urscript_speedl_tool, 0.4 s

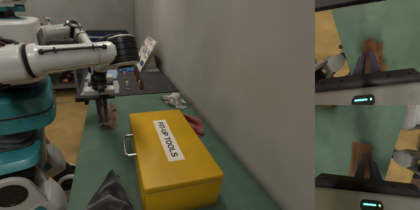R -252 483 762, 0 100 0, -97 0 -23, 14. L -293 482 921, 0 100 0, 97 0 24, 14. Base. Camera 511, 1 46 89, 100 -3 0

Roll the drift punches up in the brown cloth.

speedl(in_tool([0.000, -0.013, -0.001, 0.00, 0.00, 0.00]), a=5) # right
rq_move(227) # right
speedl(in_tool([0.001, 0.015, 0.000, 0.00, 0.00, 0.00]), a=5) # left
rq_move(226) # left
set_base([0.000, 0.000, 0.000])
